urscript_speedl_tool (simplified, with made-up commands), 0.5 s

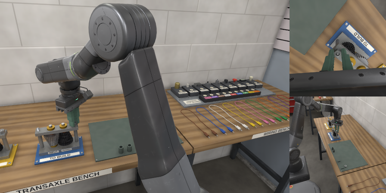R -253 450 639, 0 100 0, -39 0 -92, 16. Base. Camera 564, 3 45 89, 100 -6 0

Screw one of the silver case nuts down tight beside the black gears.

speedl(in_tool([0.001, -0.001, 0.002, 0.00, 0.00, -0.65]), a=5)
rq_move(195)
set_base([0.000, 0.000, 0.000])
